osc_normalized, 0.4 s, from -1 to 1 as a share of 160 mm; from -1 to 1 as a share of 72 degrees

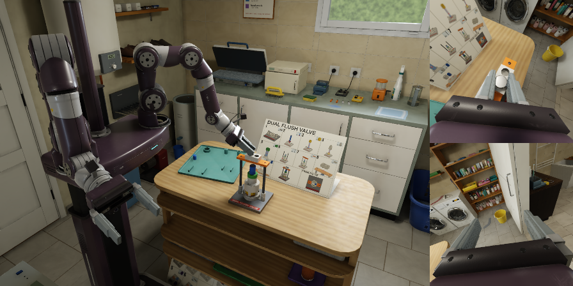R 448 -333 1277, 94 -16 -31, -20 -98 -10, 94. L 396 412 1092, 71 21 -67, 28 -96 -1, 26. Base. Camera 874 -706 1746, -45 77 -45, 86 50 -1

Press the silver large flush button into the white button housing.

[0.000, 0.000, 0.000, 0.000, 0.000, 0.000, -1.00, 0.003, 0.001, -0.030, 0.001, -0.002, 0.000, 0.12, 0.000, 0.000, 0.000]
